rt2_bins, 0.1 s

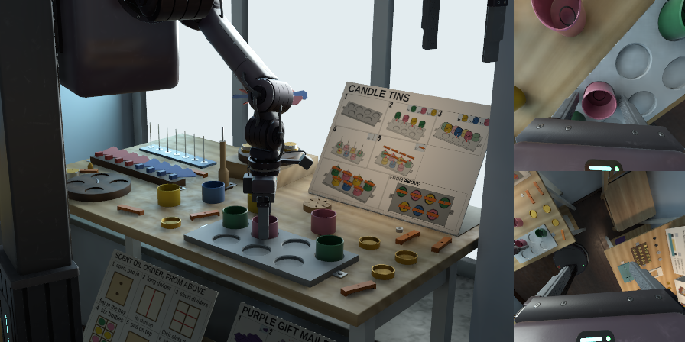R 393 -473 495, 0 0 -100, 0 -100 0, 110. L 394 76 33, 0 0 -100, -54 -84 0, 74. Base. Camera -372 -1287 665, 46 83 -31, 88 -48 0

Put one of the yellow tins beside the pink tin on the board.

0 128 128 128 128 128 128 0 128 128 136 128 128 128 84 128 128 128
